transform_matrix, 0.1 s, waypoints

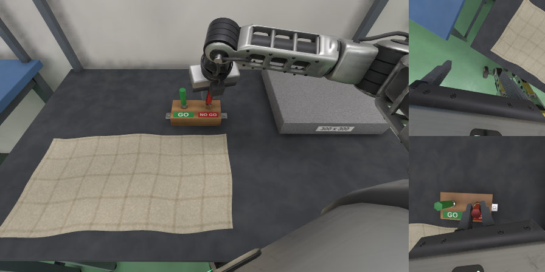R 505 -221 82, 38 -7 -92, -17 -99 0, 18. L 323 410 226, 17 -2 -98, -10 -99 0, 110. Base. Head -24 52. Camera 109 -31 452, 56 -25 -79, -41 -91 0
right matrix: 0.908 -0.165 0.384 0.505 -0.152 -0.986 -0.065 -0.221 0.390 0.001 -0.921 0.082; gripper: 0.018
left matrix: 0.979 -0.105 0.172 0.323 -0.103 -0.994 -0.020 0.410 0.173 0.002 -0.985 0.226; gripper: 0.110
base: 0.000 0.000 0.000
head: -0.419 0.907

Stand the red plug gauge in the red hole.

right matrix: 0.922 -0.165 0.352 0.507 -0.154 -0.986 -0.059 -0.221 0.357 0.000 -0.934 0.081; gripper: 0.000
left matrix: 0.979 -0.105 0.172 0.323 -0.103 -0.994 -0.020 0.409 0.173 0.002 -0.985 0.227
head: -0.418 0.905
